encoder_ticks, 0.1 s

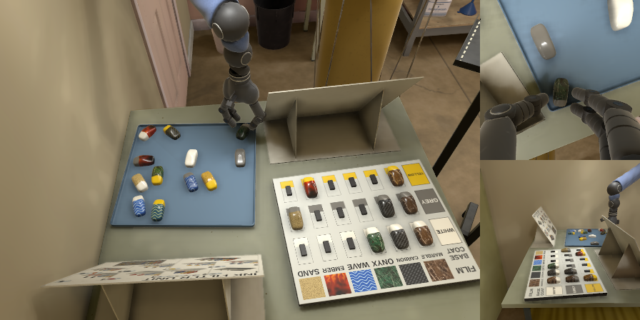R joints 101 77 -124 117 -68 -8 -114, 542 -543 56, 0 0 -100, -48 -88 0, 40, tips 0 -32 176, 15 31 178, -15 30 178. Torso joints 846. Base. Camera 1343 -518 886, -61 -4 -79, 2 100 -6
3200,2926,635,3379,1272,1954,752,40,0,-32,176,15,31,178,-15,30,178,846,0,0,2048

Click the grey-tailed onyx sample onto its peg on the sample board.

3197,2925,634,3378,1275,1953,756,37,0,-28,176,15,26,178,-15,26,178,846,0,0,2048
